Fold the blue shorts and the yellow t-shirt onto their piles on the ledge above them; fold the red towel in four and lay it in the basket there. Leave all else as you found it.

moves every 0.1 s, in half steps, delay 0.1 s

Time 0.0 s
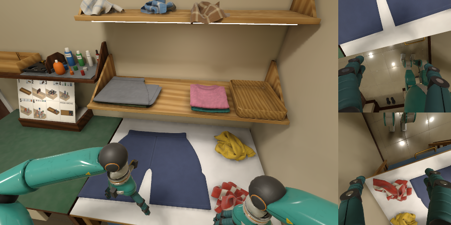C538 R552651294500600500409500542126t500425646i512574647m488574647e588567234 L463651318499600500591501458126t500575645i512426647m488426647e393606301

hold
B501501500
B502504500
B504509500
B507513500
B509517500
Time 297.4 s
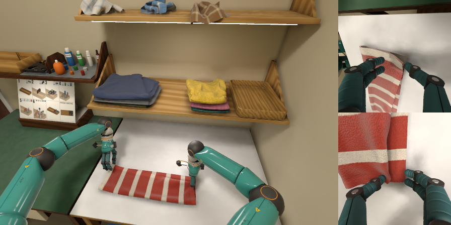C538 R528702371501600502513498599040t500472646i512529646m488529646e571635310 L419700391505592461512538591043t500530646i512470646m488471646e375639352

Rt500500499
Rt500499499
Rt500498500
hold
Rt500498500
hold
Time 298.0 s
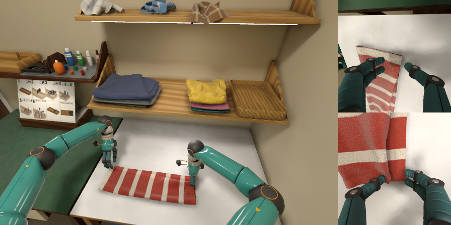C538 R528701371501600502514498599042t500471645i512529646m488529646e571634310 L419700392506593463512536592043t500530646i512470646m488471646e375639353

Rt500498500 L501502498
hold
Rt500498501
hold
Rt500499501
Rt500504500i500496500m500496500 L499498502
R500500497t500505500 L501494506507500498500
R499500494t500506499i500496500m500495500 L503486513514500499500
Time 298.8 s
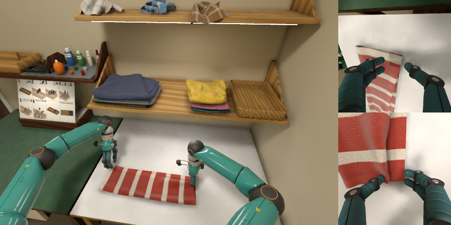C538 R528701371501600502514498599042t500470646i512529646m488529646e571634310 L419700392506593463512536592043t500530646i512470646m488471646e375639352

R498500493502500501500t500506499i500496500m500496500 L504480511517500498500
R499500494t500505500i500496500m500496500 L504476508518500497500
R499502494503500500500t500504500i500496500m500496500 L505476504518500497500
R498502496t500504500i500496500m500496500 L506476502515502497500
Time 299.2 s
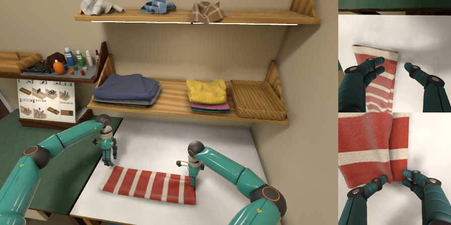C538 R528701370500600503514497599030t500476645i512523646m488523646e572634309 L420696395507596474513524596043t500530646i512470646m488471646e370636351

R498502496t500505500i500496500m500496500 L506478499510508498500
R499502494i500496500m500496500 L506480499507514498500
R499502494503500500500t500504500i500496500m500496500 L507484498507516498500
R499502494t500504500i500496500m500496500 L508484496507516498500
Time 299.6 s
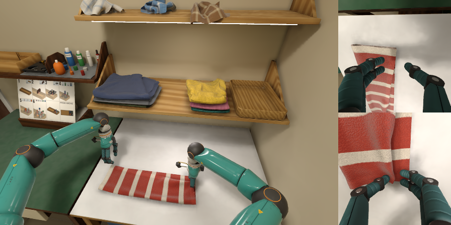C538 R527702368501600504514496599020t500481645i512519646m488519646e573634308 L421691395508598483519515597043t500530646i512470646m488471646e367633350

R499502494t500504500i500496500m500496500 L509482495505516497500
R499502494t500504500i500496500m500496500 L511482493505516497500
R499502494501500498500t500504500i500496500m500496500 L511482493506516499500
R499502494503500500500t500504500i500496500m500496500 L512484492506516499500
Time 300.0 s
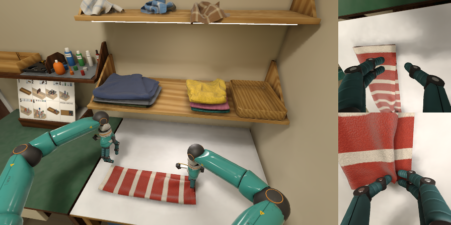C538 R527702367501600505514495599012t500486645i512514646m488514646e574634307 L423687394508599487531510595043t500530646i512470646m488471646e366631350

Rt500504500i500496500m500496500 L513486490505516497500
R500500497t500504500i500496500m500495500 L513486487505516497500e494486498
Rt500504500i500496500m500495500 L513486487505516497500
Rt500505500i500495500m500495500 L514486486507516498500
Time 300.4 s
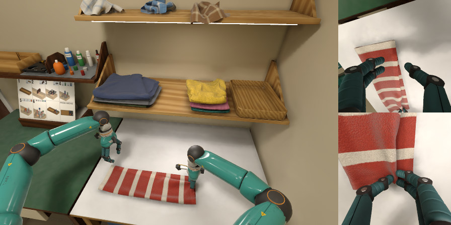C538 R527702366501600506514494599003t500490645i512510646m488510647e574634306 L426684392508599491543505590043t500530646i512470646m488471646e365629350

Rt500505500i500495500m500495500 L515488484506516499500
Rt500501500i500494500m500494500 L515488481504514498500
Rt500501499i500493499m500493499
Ri500492499m500493499 L503498497501502498500
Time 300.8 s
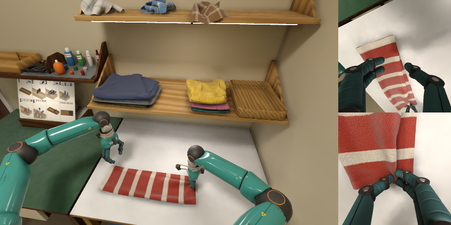C538 R527702366501600506514494599000t500490647i512508648m488507648e575634306 L429681389508599494553501585043t500530646i512470646m488471646e365627349

Rt500515494i500490495m500490495
Rt500526487i500483490m500483490
R500502500t500533480i500477486m500477486
R500496503492500501500
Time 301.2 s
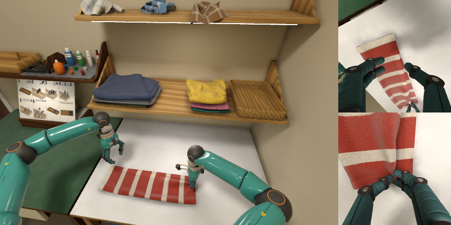C538 R527702366501600506514494599000t500491647i512505648m488505647e575634306 L430681388509599495554500584043t500530646i512470646m488471646e364627349

R502492504483500502500i500477487
R503488505477500502500
R503486505473500504500
R503486505468500505500
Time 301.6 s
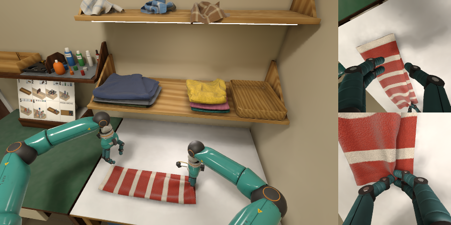C538 R527700367500600495514505599000t500492646i512505647m488504647e572634310 L430681388509599495554500584043t500530646i512470646m488471646e364627349

R503488505466500503500e461500541
R504490508466500503500e457502540
R504494508468500505500e454508540
R504496508468500505500
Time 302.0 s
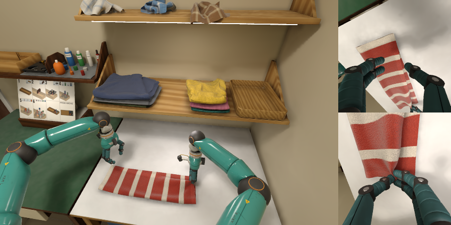C538 R528697367496596471513529595000t500492646i512505647m488504647e564635318 L430681388509599495554500584043t500530646i512470646m488471646e364627349

R504498508471500504500
R504498508475500503500
R503500505480500502500
R502500504489500501500
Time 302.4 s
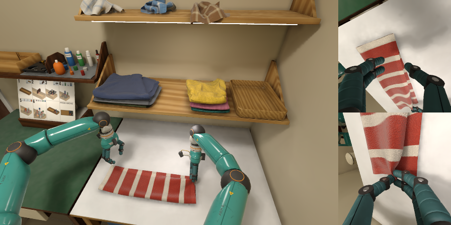C538 R529696369493587450512550586000t500492646i512505647m488504647e552638326 L430681388509599495554500584043t500530646i512470646m488471646e364627349

hold
hold
hold
R500500503507500498500e511488496
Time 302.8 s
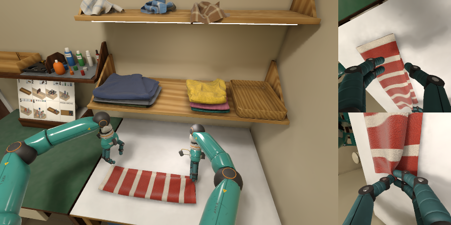C538 R529696369493584446511555583000t500492646i512505647m488504647e549639328 L430681388509599495554500584043t500530646i512470646m488471646e364627349

R500500503514500499500
R500500503520500498500
R502502504521500496500
R502504504523500498500
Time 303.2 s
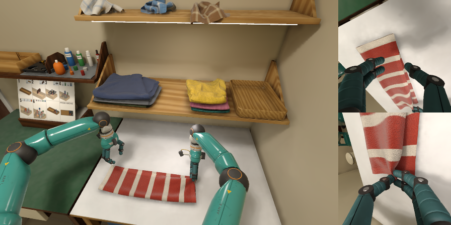C538 R529696370494589454512546588000t500492646i512505647m488504647e554636326 L430681388509599495554500584043t500530646i512470646m488471646e364627349

R500504503525500497500
R502506501527500496500
R500506500527500496500
R500508500528500497500
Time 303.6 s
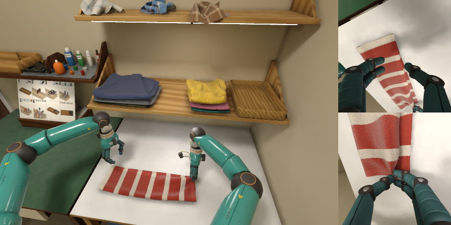C538 R529697371497596471513529595000t500492646i512505647m488504647e561634320 L430681388509599495554500584043t500530646i512470646m488471646e364627349

R500510500528500497500
R500510497525500497500
R498508493520500498500
R498506490514500499500
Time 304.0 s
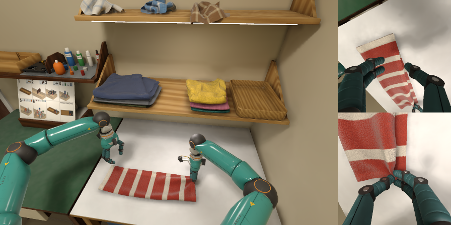C538 R529699371499600492513509599000t500492646i512505647m488504647e569632313 L430681388509599494554500584043t500530646i512470646m488471646e364627349

R497504487511500499500
R497504485508500499500
R496504486506500499500
R497504487506500499500
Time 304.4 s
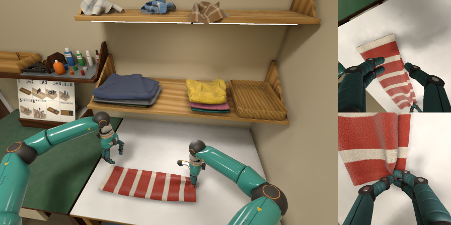C538 R529701369500600501513499599000t500492646i512505647m488504647e572632309 L430681388509599495554500584043t500530646i512470646m488471646e364627349

R497504487506500499500
R498504490506500499500
R499504492
R499504492503500500500
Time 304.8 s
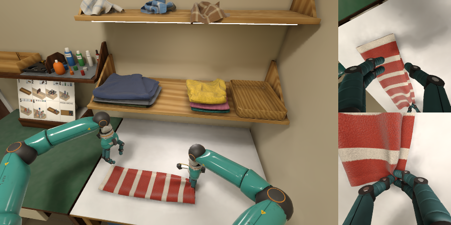C538 R528701366501600505513495599000t500492646i512505647m488504647e574631306 L430681388509599495554500584043t500530646i512470646m488471646e364627349

R498502493
hold
hold
hold
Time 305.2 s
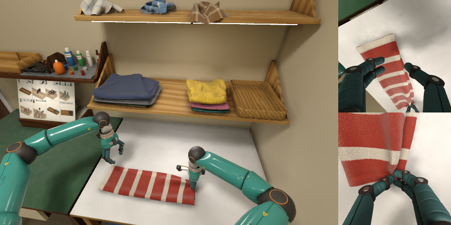C538 R528702365501600507513493599000t500492646i512505647m488504647e575631305 L430681388509599495554500584043t500530646i512470646m488471646e364627349

R502502504
R502502510
R503502513
R503500515
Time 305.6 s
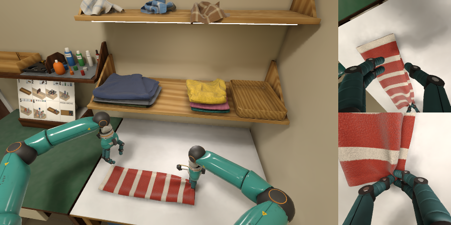C538 R528702366501600506514494599000t500492646i512505647m488504647e575631306 L430681388509599495554500584043t500530646i512470646m488471646e364627349

R502500517498500499500
R503500515
R504500514
R501500511499500502500
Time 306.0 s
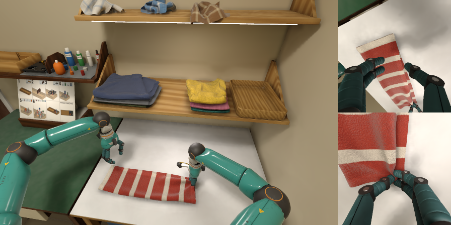C538 R529701369501600506514494599000t500492646i512505647m488504647e573632308 L430681388509599495554500584043t500530646i512470646m488471646e364627349

hold
R500502503
hold
hold
R501494498496500499500
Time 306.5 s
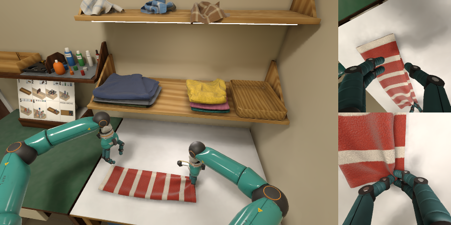C538 R529701371500600505514495599000t500492646i512505647m488504647e573632309 L430681388509599495554500584043t500530646i512470646m488471646e364627349

R501488498490500500500
R500482500486500501500
R498480499485500503500
R498478496485500503500e487486513
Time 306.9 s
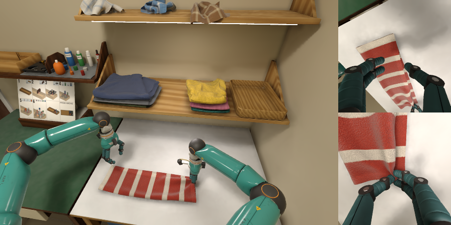C538 R529699370500600498514502599000t500492646i512505647m488504647e571632310 L430681388509599495554500584043t500530646i512470646m488471646e364627349

R499476494483500502500
R499476492482500503500
R497478487482500503500
R499476486483500502500
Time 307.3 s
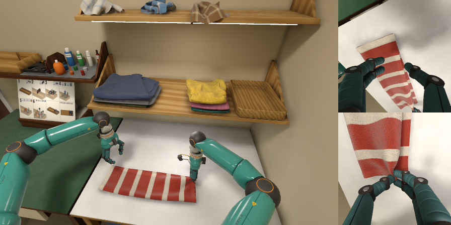C538 R528694369498599486513515598000t500492646i512505647m488504647e568630314 L430681388509599494554500584043t500530646i512470646m488471646e364627349

R498478483483500502500
R498480483483500502500
R497482485486500501500
R497486485487500503500
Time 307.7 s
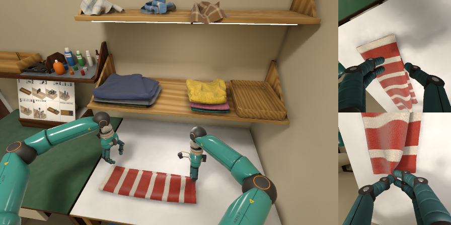C538 R528689365497596473513527595000t500492646i512505647m488504647e566629315 L430681388509599495554500584043t500530646i512470646m488471646e364627349

R498486483489500501500
R497488485489500501500
R497492487492500501500
hold
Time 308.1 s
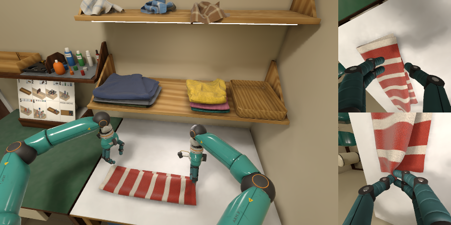C538 R527686361496593465513535593000t500492646i512505647m488504647e565628316 L430681388509599495554500584043t500530646i512470646m488471646e364627349

R501498498
hold
R500500500
hold
R499500502t500527484i500480489m500480489
R499500507502500501500t500510492i500496495m500496495
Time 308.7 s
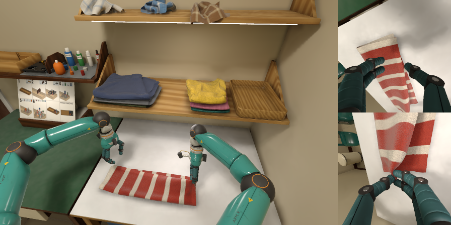C538 R527685360495593463513537592000t500492646i512505647m488504647e565628316 L430681388509599495554500584043t500530646i512470646m488471646e364627349

R500498510504500501500t500485499i500518500m500519500
R500498510506500499500t500475500i500528500m500527500
R500496510504500498500t500470501i500528501m500531501
R499496507504500498500t500482501i500517500m500518500
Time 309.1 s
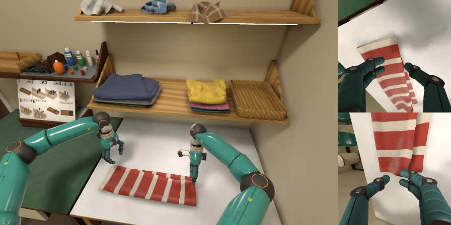C538 R527685362495594466513534593031t500476645i512524647m488523647e565628316 L430681388509599495554500584043t500530646i512470646m488471646e364627349

R501496506506500499500t500493500i500507500m500507500
R502496504508500499500
R502496504508500499500t500501500
R500494503507500498500
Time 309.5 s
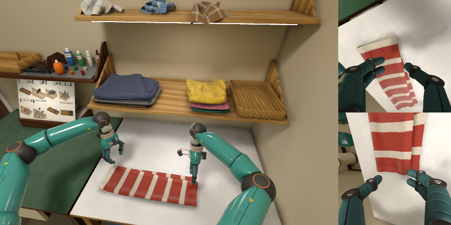C538 R527684364496596471513530595054t500464646i512535647m488535647e566627316 L430681388509599495554500584043t500530646i512470646m488471646e364627349

R502490504508500499500
R502486504511500499500
R505482504514500499500
R507478504515500497500
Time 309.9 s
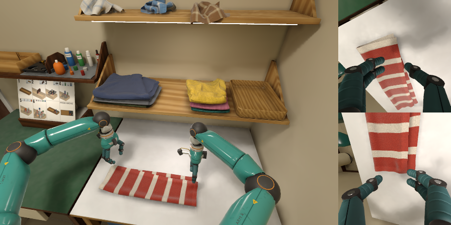C538 R528682365497597478513522597053t500465646i512535647m488534647e567625314 L430681388509599494554500584043t500530646i512470646m488471646e364627349

R510474503515500497500
R512470504515500497500
R510472503514500499500
R506484502
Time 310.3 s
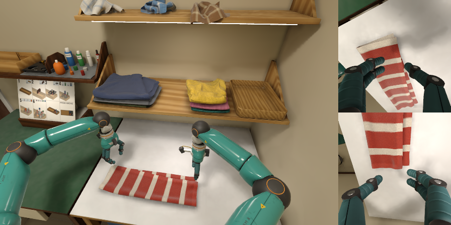C538 R530676366499599490514510599053t500465646i512535647m488534647e571622310 L430681388509599495554500584043t500530646i512470646m488471646e364627349

hold
R500500500
hold
hold
R502510507503500500500
